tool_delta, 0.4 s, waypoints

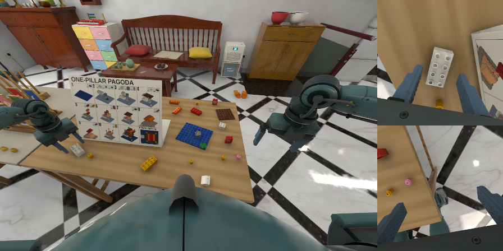R 299 362 256, 0 100 0, 97 0 -23, 110. L -510 463 323, -1 100 1, 59 0 81, 54. Base. Head -1 46. Camera 507, 0 72 69, 100 0 0

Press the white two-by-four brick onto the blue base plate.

R500500500 L500498524500500502500 B500500500
